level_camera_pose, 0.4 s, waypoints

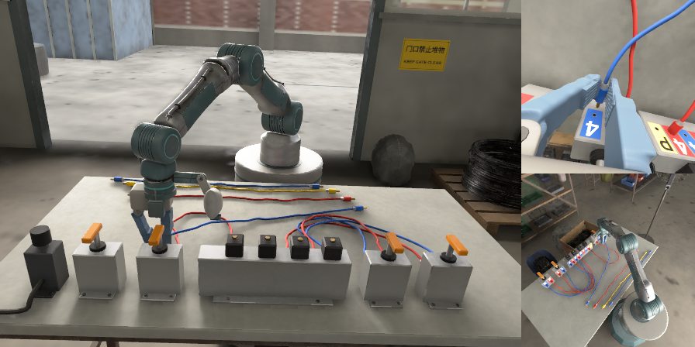R -199 521 747, 0 100 0, 100 0 0, 13. Base. Camera 1369, 2 40 91, 100 -4 0
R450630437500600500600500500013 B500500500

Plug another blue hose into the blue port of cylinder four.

R450630431500600500600500500007
